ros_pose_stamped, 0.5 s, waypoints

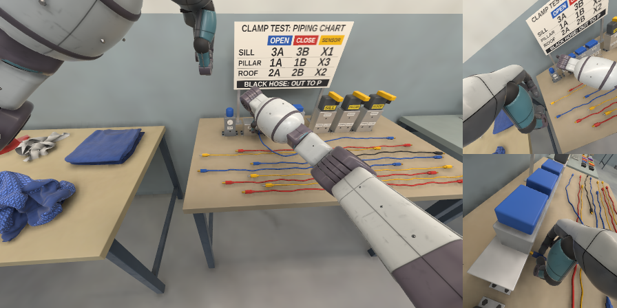R 982 -214 32, 24 20 -95, -1 -98 -21, 0, tips 24 42 133, 27 70 136, 9 56 79. L 655 22 429, 0 0 -100, -100 0 0, 13, tips 24 -34 133, 26 -81 135, 8 -55 93. Base. Head -4 40. Camera 227 -6 530, 76 -5 -64, -7 -100 0
right_pose: {position: {x: 0.9824, y: -0.2144, z: 0.0318}, orientation: {x: -0.987, y: 0.020, z: -0.118, w: 0.104}}
right_gripper: {position: 0.0000}
right_thumb: {thumb_x: 0.0244, thumb_y: 0.0424, thumb_z: 0.1334}
right_index: {index_x: 0.0270, index_y: 0.0698, index_z: 0.1362}
right_middle: {middle_x: 0.0088, middle_y: 0.0558, middle_z: 0.0788}
left_pose: {position: {x: 0.6550, y: 0.0218, z: 0.4292}, orientation: {x: -0.707, y: 0.707, z: 0.000, w: 0.000}}
left_gripper: {position: 0.0132}
left_thumb: {thumb_x: 0.0240, thumb_y: -0.0345, thumb_z: 0.1333}
left_index: {index_x: 0.0259, index_y: -0.0814, index_z: 0.1350}
left_middle: {middle_x: 0.0082, middle_y: -0.0548, middle_z: 0.0932}
base: {forward: 0.0000, left: 0.0000, turn_left: 0.000}
head: {pan: -0.070, tilt: 0.699}

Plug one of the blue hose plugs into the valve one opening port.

right_pose: {position: {x: 0.9934, y: -0.2144, z: 0.0313}, orientation: {x: -0.987, y: 0.020, z: -0.118, w: 0.104}}
right_thumb: {thumb_x: 0.0275, thumb_y: 0.0616, thumb_z: 0.1234}
right_index: {index_x: 0.0314, index_y: 0.0503, index_z: 0.1238}
right_middle: {middle_x: 0.0088, middle_y: 0.0558, middle_z: 0.0784}
left_pose: {position: {x: 0.6554, y: 0.0218, z: 0.4290}, orientation: {x: -0.707, y: 0.707, z: 0.000, w: 0.000}}
left_thumb: {thumb_x: 0.0239, thumb_y: -0.0338, thumb_z: 0.1335}
left_index: {index_x: 0.0257, index_y: -0.0808, index_z: 0.1352}
left_middle: {middle_x: 0.0082, middle_y: -0.0549, middle_z: 0.0932}
